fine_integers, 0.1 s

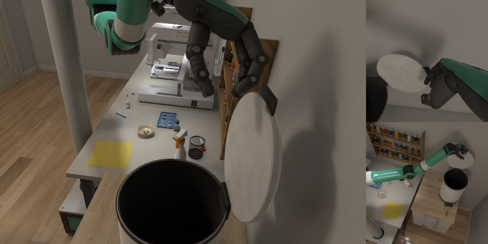R 559 -747 618, 13 -65 -75, 99 12 7, 30, tips 22 34 153, 30 84 154, 6 85 154. Camera 517 -1128 793, -4 83 -56, 99 10 7
55892,-74652,61830,16875,18506,-5551,3036,2168,3403,15276,2982,8428,15441,566,8530,15443

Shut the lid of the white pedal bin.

59237,-74386,65156,16187,18457,-5481,2551,2163,3510,15323,2982,8028,15441,566,8030,15443
